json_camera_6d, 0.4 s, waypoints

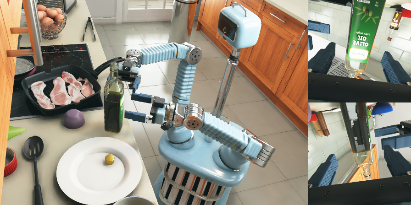R -128 -62 1084, -17 60 -78, 98 17 -8, 94. L -80 10 995, -98 -18 6, -16 60 -78, 94. Camera 1670, 10 -78 -62
{"right": {"position": [-0.128, -0.062, 1.084], "rotation": [-0.088, 0.783, 0.616, 0.982, 0.172, -0.078], "gripper": 0.094}, "left": {"position": [-0.080, 0.010, 0.995], "rotation": [-0.102, 0.777, 0.621, -0.160, 0.603, -0.782], "gripper": 0.094}}

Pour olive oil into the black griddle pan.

{"right": {"position": [-0.128, -0.062, 1.084], "rotation": [-0.088, 0.783, 0.616, 0.982, 0.172, -0.079], "gripper": 0.094}, "left": {"position": [-0.038, 0.017, 0.993], "rotation": [-0.099, 0.778, 0.620, -0.165, 0.602, -0.782], "gripper": 0.094}}
